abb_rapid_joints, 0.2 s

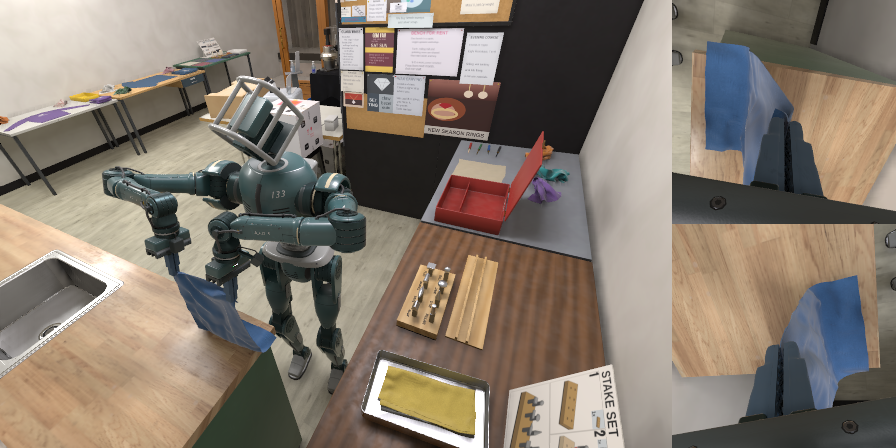R joints 115 47 -94 123 98 -91 -7, 400 -166 348, 25 -3 -97, -96 13 -25, 2. L joints 113 28 -95 111 97 -84 -15, 425 55 340, 25 -3 -97, 96 -13 25, 3. Torso joints 507. Base. Camera 847 563 1005, -73 -32 -61, -35 93 -7
T_ROB_R: MoveAbsJ [114.9,47.4,-93.7,122.8,97.5,-91.3,-7.3], vmax, fine, tool0;
T_ROB_R: g_MoveTo 2.4;
T_ROB_L: MoveAbsJ [113.4,27.8,-95.1,110.8,97.1,-84.4,-15.1], vmax, fine, tool0;
T_ROB_L: g_MoveTo 2.6;
Set_torso [506.5];
Set_base [0.0,0.0,0.0];

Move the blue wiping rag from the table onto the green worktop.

T_ROB_R: MoveAbsJ [112.6,46.9,-95.7,119.8,94.7,-89.3,-10.0], vmax, fine, tool0;
T_ROB_R: g_MoveTo 0.0;
T_ROB_L: MoveAbsJ [111.0,26.5,-97.0,106.8,95.6,-82.5,-17.8], vmax, fine, tool0;
T_ROB_L: g_MoveTo 3.8;
